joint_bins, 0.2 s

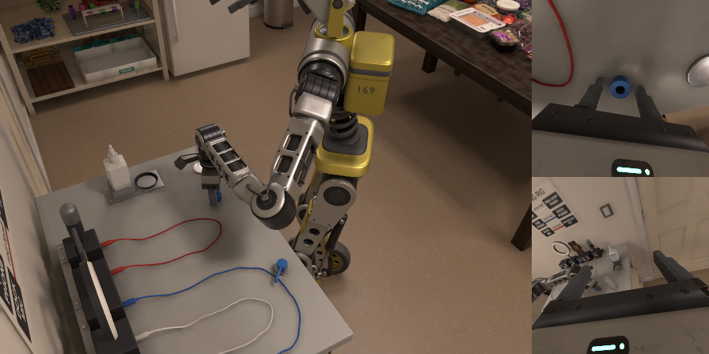R joints 69 65 -31 142 -100 58 44, 374 -104 406, 65 70 -30, 69 -71 -16, 110. L joints 14 64 -31 128 -119 94 57, 311 287 18, 0 0 -100, 18 -98 0, 56. Torso joints 474. Base. Camera -39 1227 1016, 15 -71 -68, -98 -21 0

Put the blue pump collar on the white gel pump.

128 128 128 128 128 128 128 255 128 128 128 128 128 128 126 38 128 128 128 128
